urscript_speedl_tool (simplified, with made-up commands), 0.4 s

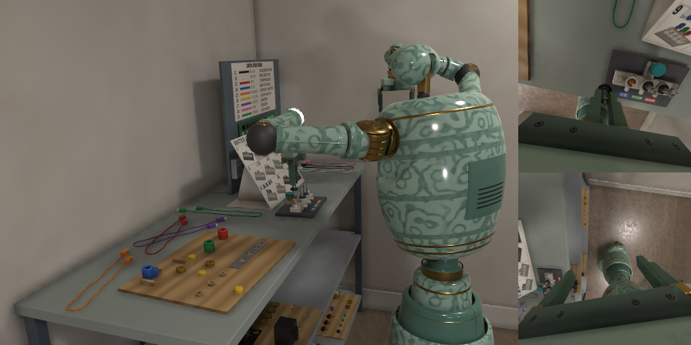R 538 205 1818, 0 100 0, 100 0 -5, 110. L 96 399 1510, 0 100 0, 36 0 93, 13. Base. Camera 537, -1 23 97, 100 6 0

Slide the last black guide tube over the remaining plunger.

right: speedl(in_tool([0.001, 0.000, 0.000, 0.00, 0.00, 0.00]), a=5)
right: rq_move(0)
left: speedl(in_tool([0.020, 0.163, 0.045, 0.00, 0.00, 0.00]), a=5)
left: rq_move(255)
set_base([0.000, 0.000, 0.000])
